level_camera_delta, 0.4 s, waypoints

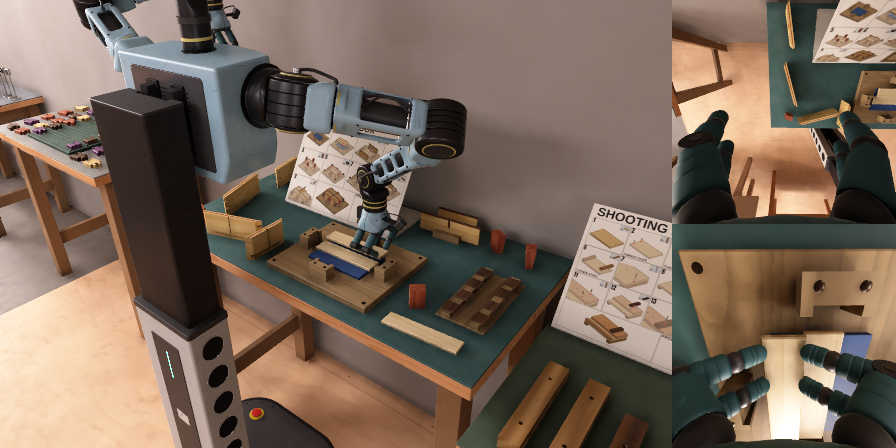R 72 743 1164, 0 100 0, -65 0 -76, 28, tips 19 -22 108, 19 22 109, -19 22 109, -19 -22 109. L -349 321 1580, 0 100 0, 76 0 -65, 112, tips 19 66 131, 19 -66 131, -19 -66 131, -19 66 131. Base. Camera 781, -2 49 87, 100 4 0

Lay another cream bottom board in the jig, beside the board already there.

R500512501500501500486t500510494i500484489m500484490r500517489 L500500501500500500500 B500500500
